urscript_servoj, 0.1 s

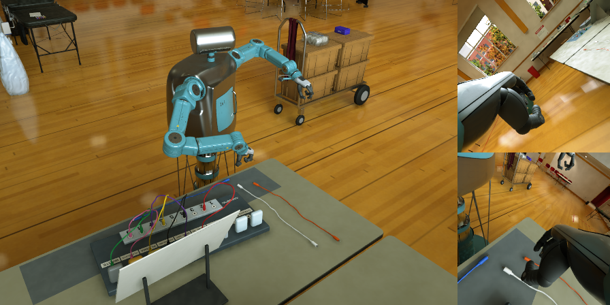R joints 32 67 -48 122 87 -58 -25, 325 -217 152, -18 3 -98, 37 93 -4, 15, tips 17 26 106, 17 68 108, 7 43 74. L joints 60 91 -66 119 76 -22 11, 472 349 296, 34 -16 -93, -84 39 -38, 5, tips 18 -32 106, 18 -62 108, 7 -43 74. Torso joints 388. Base. Camera 957 -1727 1244, -36 77 -53, 90 43 0
servoj([0.5648, 1.1723, -0.8422, 2.1213, 1.5271, -1.0067, -0.4379]) # right
rq_move(216) # right
set_thumb([0.017, 0.026, 0.106]) # right
set_index([0.017, 0.068, 0.108]) # right
set_middle([0.007, 0.043, 0.074]) # right
servoj([1.0431, 1.5836, -1.1534, 2.0841, 1.3196, -0.3852, 0.1881]) # left
rq_move(241) # left
set_thumb([0.018, -0.032, 0.106]) # left
set_index([0.018, -0.062, 0.108]) # left
set_middle([0.007, -0.043, 0.074]) # left
set_torso([0.388])
set_base([0.000, 0.000, 0.0000])

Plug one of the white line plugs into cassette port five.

servoj([0.4865, 1.1079, -0.8919, 2.0121, 1.4569, -0.9242, -0.5279]) # right
set_index([0.017, 0.068, 0.107]) # right
set_middle([0.007, 0.044, 0.073]) # right
set_index([0.018, -0.062, 0.109]) # left
set_base([0.000, 0.000, -0.0001])
